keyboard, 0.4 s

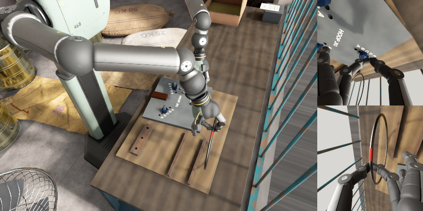R 167 699 444, 40 90 -15, -85 43 30, 0, tips 0 -5 144, 23 77 145, 0 5 147, -23 78 145. L 157 825 767, 3 91 -41, 96 9 25, 0, tips 0 8 144, 23 -91 138, 0 -6 146, -23 -91 138. Base. Camera 929, -4 78 62, 100 6 0

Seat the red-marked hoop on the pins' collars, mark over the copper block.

R> a52 f12 s6 k1 q4 j6
